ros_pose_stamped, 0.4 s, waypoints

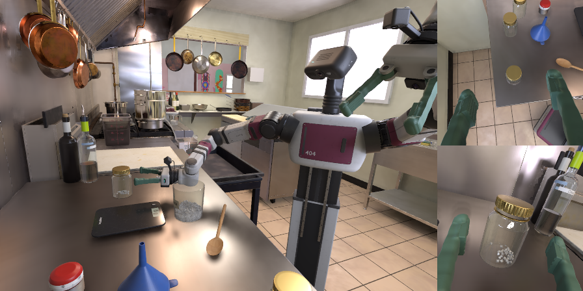R 328 -685 87, 50 -86 3, -86 -50 5, 100. L 604 45 426, 39 -47 -79, -65 -75 12, 90. Camera 1046 -39 456, -90 -37 -24, -39 92 4
right_pose: {position: {x: 0.3285, y: -0.6855, z: 0.0873}, orientation: {x: 0.613, y: -0.332, z: 0.612, w: 0.373}}
right_gripper: {position: 0.0998}
left_pose: {position: {x: 0.6037, y: 0.0448, z: 0.4256}, orientation: {x: 0.894, y: -0.311, z: 0.277, w: 0.164}}
left_gripper: {position: 0.0900}

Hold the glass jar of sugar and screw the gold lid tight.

right_pose: {position: {x: 0.3318, y: -0.6863, z: 0.0832}, orientation: {x: 0.612, y: -0.353, z: 0.613, w: 0.354}}
left_pose: {position: {x: 0.6031, y: 0.0448, z: 0.4258}, orientation: {x: 0.894, y: -0.311, z: 0.277, w: 0.164}}
